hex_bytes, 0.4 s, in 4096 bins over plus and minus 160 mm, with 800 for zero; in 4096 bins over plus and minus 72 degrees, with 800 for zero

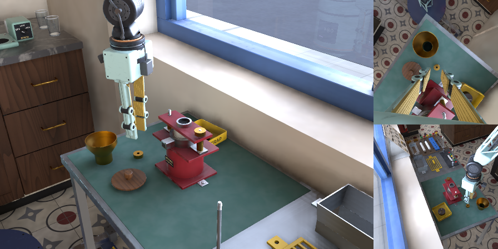R -158 566 995, 0 100 0, 41 0 91, 39. Base. Camera 677, -1 49 87, 100 2 0

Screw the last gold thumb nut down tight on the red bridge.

82880BA8A808803661C66800800800
